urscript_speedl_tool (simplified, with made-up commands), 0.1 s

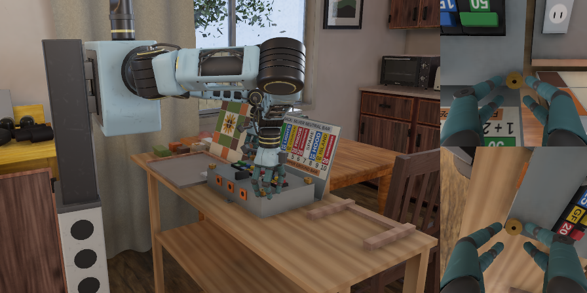R 132 416 1037, 0 100 0, 59 0 81, 35, tips 19 -25 131, 19 26 131, -19 25 131, -19 -25 131. L 135 416 1398, 0 100 0, -51 0 86, 35, tips 19 26 131, 19 -25 131, -19 -24 131, -19 24 131. Base. Camera 497, 0 26 96, 100 2 0

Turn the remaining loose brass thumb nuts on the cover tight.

right: speedl(in_tool([0.000, 0.023, 0.000, 0.01, 0.00, -1.00]), a=5)
right: rq_move(175)
right: set_thumb([0.000, 0.000, 0.000])
right: set_index([0.000, 0.000, 0.000])
right: set_middle([0.000, 0.000, 0.000])
right: set_ring([0.000, 0.000, 0.000])
left: speedl(in_tool([-0.002, 0.015, 0.002, 0.02, 0.00, -0.93]), a=5)
left: rq_move(175)
left: set_thumb([0.000, 0.000, 0.000])
left: set_index([0.000, 0.000, 0.000])
left: set_middle([0.000, 0.000, 0.000])
left: set_ring([0.000, 0.000, 0.000])
set_base([0.000, 0.000, 0.00])
